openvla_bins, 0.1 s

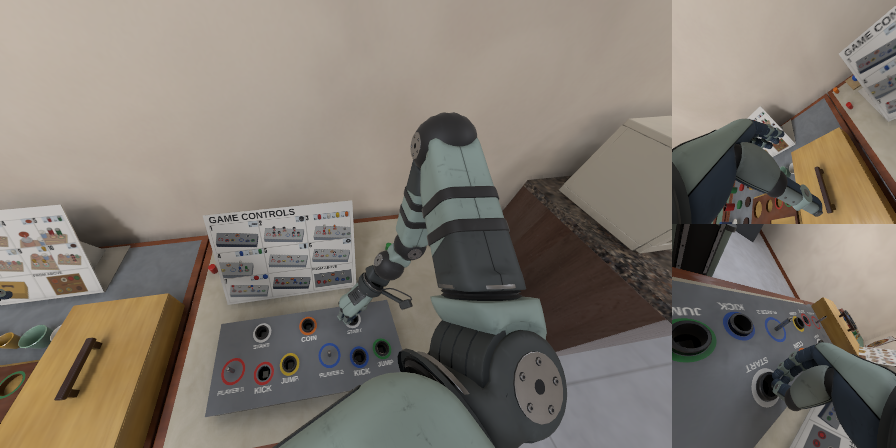R 45 256 622, -1 65 76, -87 37 -32, 0, tips 14 39 100, 19 49 103, 5 47 103, -8 34 52. L -478 140 305, -1 65 76, 50 66 -56, 81, tips 13 10 103, 18 -89 104, 3 -89 105, -11 -90 102. Base. Head -30 49. Camera 1519, 0 -65 -76

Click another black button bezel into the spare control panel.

138 117 130 128 136 137 128 128 124 128 128 131 128 128 131 128 128 128 128 128 128 128 128 128 128 255 128 128 128 128 128 128 128 128 128 128 128 128 128 128 128 128 128
